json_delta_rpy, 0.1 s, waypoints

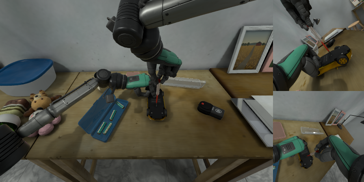R 545 -34 178, 6 -2 -100, 67 -74 6, 3, tips 15 38 124, 24 56 126, 6 56 125, -10 43 56, -22 42 51. L 605 -29 51, 11 -58 -81, -12 80 -59, 0, tips 21 -44 80, 17 -47 124, 6 -44 75, -10 -40 66, -22 -38 60. Base. Head 5 25. Camera 222 8 417, 74 7 -67, 8 -100 -2

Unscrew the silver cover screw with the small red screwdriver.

{"right": {"position": {"x": -0.6, "y": -1.0, "z": -1.9}, "rotation": {"roll": -0.1, "pitch": 0.1, "yaw": 31.1}, "grip": 0.00, "thumb": {"thumb_x": 1.8, "thumb_y": 10.2, "thumb_z": -3.2}, "index": {"index_x": -1.6, "index_y": -6.3, "index_z": -2.2}, "middle": {"middle_x": -0.1, "middle_y": -3.0, "middle_z": -1.2}, "ring": {"ring_x": -0.2, "ring_y": 0.3, "ring_z": -0.2}, "little": {"little_x": 0.4, "little_y": 0.0, "little_z": 0.0}}, "left": {"position": {"x": -0.4, "y": -1.1, "z": -3.7}, "rotation": {"roll": 0.1, "pitch": 0.1, "yaw": -0.1}, "thumb": {"thumb_x": 0.4, "thumb_y": -0.2, "thumb_z": 0.2}, "index": {"index_x": -4.0, "index_y": -6.9, "index_z": 1.0}, "middle": {"middle_x": 0.0, "middle_y": 0.0, "middle_z": -0.1}, "ring": {"ring_x": 0.2, "ring_y": 0.2, "ring_z": 0.5}, "little": {"little_x": 0.0, "little_y": 0.0, "little_z": -0.1}}, "head": {"pan": -0.2, "tilt": 0.0}}
